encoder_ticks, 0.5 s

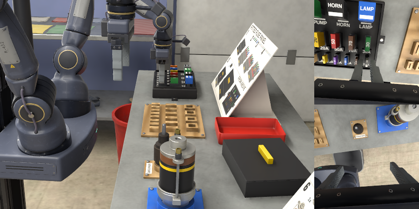R joints -8 -7 -6 88 -21 99 -1, 326 -329 291, 0 0 -100, 0 -100 0, 110. L joints 5 11 -1 111 -24 58 10, 389 285 74, 0 0 -100, 5 -100 0, 16. Torso joints 452. Base. Camera 477 -1353 596, -6 93 -36, 100 7 2
1959,1963,1983,3054,1808,3177,2034,110,2101,2175,2042,3312,1780,2711,2167,16,452,0,0,2048

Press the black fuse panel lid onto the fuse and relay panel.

1959,1963,1983,3054,1808,3177,2034,110,2084,2136,2054,3269,1796,2796,2158,16,452,0,0,2048
